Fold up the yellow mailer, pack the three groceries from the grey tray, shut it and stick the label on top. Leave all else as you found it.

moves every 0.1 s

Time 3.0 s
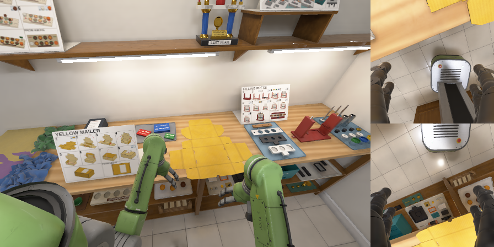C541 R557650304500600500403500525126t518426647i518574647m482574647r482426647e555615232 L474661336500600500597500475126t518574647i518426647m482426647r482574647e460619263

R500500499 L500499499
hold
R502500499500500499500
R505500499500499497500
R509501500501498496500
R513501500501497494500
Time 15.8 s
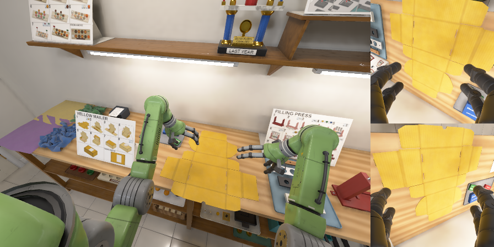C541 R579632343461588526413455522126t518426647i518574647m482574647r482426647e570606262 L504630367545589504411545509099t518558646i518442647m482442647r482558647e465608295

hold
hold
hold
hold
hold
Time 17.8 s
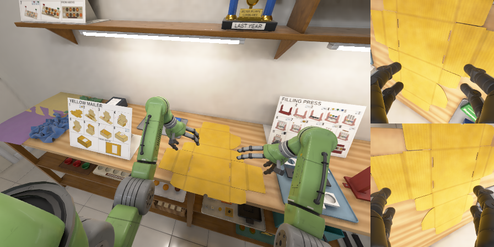C541 R579634343461588526413455522126t518426647i518574647m482574647r482426647e571607263 L504631367545589504411545509099t518558646i518442647m482442647r482558647e465609296

Le500504503
hold
R500499498
hold
Rt500501500i500499500m500499500r500501500 Lt500498501
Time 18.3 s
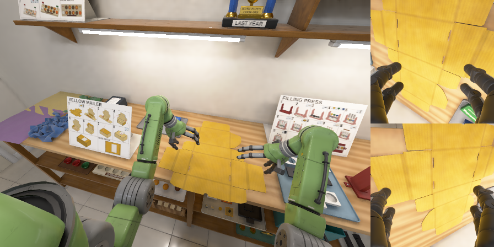C541 R579633343461588526413455522126t518426647i518574647m482574647r482426647e571606263 L504630367545589504411545509099t518558646i518442647m482442647r482558647e465609296

R499503496500500502500t500507500i500493500m500493500r500507500 L504504499t500492501i500506500m500506500r500494500
R497506492500499504500t500512500i500488500m500488500r500512500 L509509500499500500500t500487500i500511500m500511500r500489500
R497508489500498506500t500511500i500489500m500489500r500511500 L513512500i500511500m500511500r500489500
R497508488500498507500t500509500i500489500m500489500r500511500 L514513500499500501500i500511500m500511500r500489500
R497508488500499507500t500506500i500490500m500491500r500509500 L514513499t500497500i500511500m500511500r500489500
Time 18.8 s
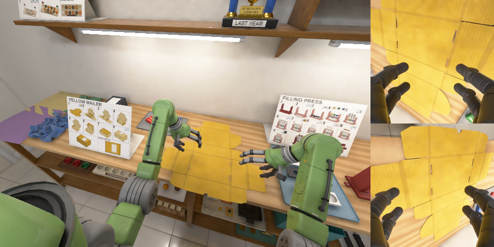C541 R578637339453584525417447520101t518441647i518558647m482558647r482442647e571608260 L510636367544590502411544508073t518545647i518456647m482456647r482544647e467611297

R496508488500499506500t500505500i500496500m500496500r500504500 L513513500499500500500t500497500i500511500m500511500r500489500
R496508488500499506500t500505500i500496500m500496500r500504500e500507493 L513513500499500500500t500494500i500512500m500512500r500488500
R496508488500498506500t500500501i500492500m500491500r500509500e501509495 L513512500t500492500i500512500m500512500r500488500e504504503
R497509488500498507500t500495500i500501500m500501500r500499500e501507495 L513512500499500500500t500489500i500512500m500512500r500488500e505504501
R497508489500499507500t500501500i500501500m500501500r500499500e501504495 L514512500499499500500t500488500i500506500m500506500r500494500e503501502
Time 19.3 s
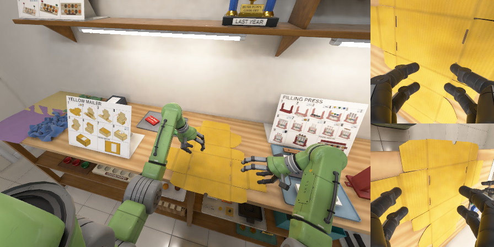C541 R576640333442578524424438518094t518442647i518552647m482552647r482448647e571610256 L517642368544590500410544507045t518534647i518473647m482473647r482527647e470613298

R496509488499499507500t500510500i500488500m500488500r500512500e500504495 L513513500t500488500i500506500m500506500r500494500
R496508488500498506500t500502499i500501499m500501499r500499499 L513512500500500501500t500496499i500509498m500509498r500491498
R496509488500498506500t500500499i500502499m500502499r500498499 L513513499499500501500t500499500i500501500m500501500r500499500
R496508489500499506500 L513512500t500498499i500503499m500503499r500497499
R496508489500499507500i500503500m500503500r500497500 L513513500499500500500t500488498i500513496m500513496r500487496
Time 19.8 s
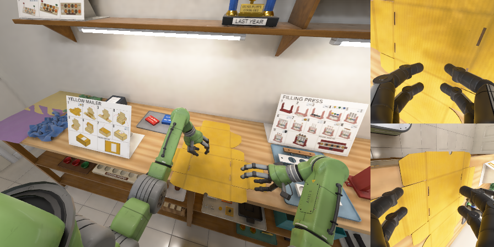C541 R574644327433571522431430517089t518447646i518552646m482552646r482448646e570612252 L525649369543590499410543506030t518525646i518479646m482479646r482521646e473614299

R496508488500498507500 L513512500t500498500i500499500m500499500r500501500
R497508488500498506500 L513512500t500500501
R496509488500499506500 L511512500500500500500
R496509489500499506500 L508512499
R496508489500499506500 L505512499500499500500
